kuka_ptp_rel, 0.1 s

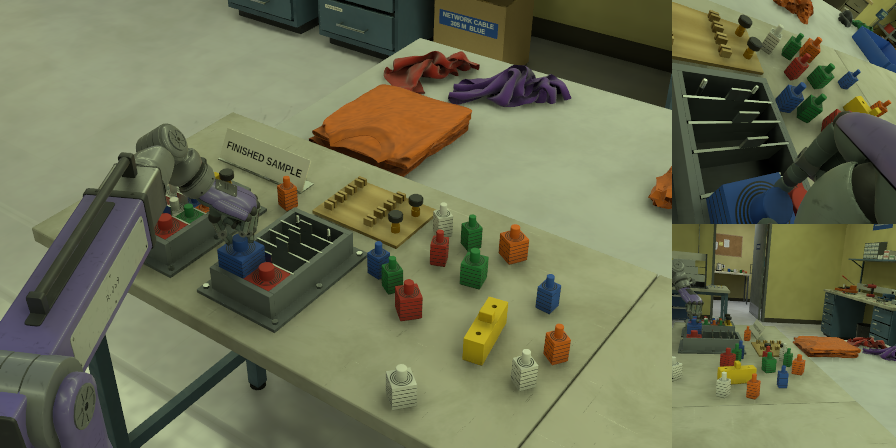R joints -49 93 60 -35 -83 76, 511 378 118, 0 2 -100, 90 -43 -1, 5, tips 15 28 122, 16 65 123, 7 33 70, -8 29 64, -17 31 56. Torso joints 652. Base. Camera -2 -914 1115, 39 72 -58, 87 -50 -3

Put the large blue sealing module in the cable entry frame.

PTP_REL {A1 -0.04, A2 -0.24, A3 0.0, A4 -0.03, A5 0.17, A6 0.18}
GRIP(0.0)
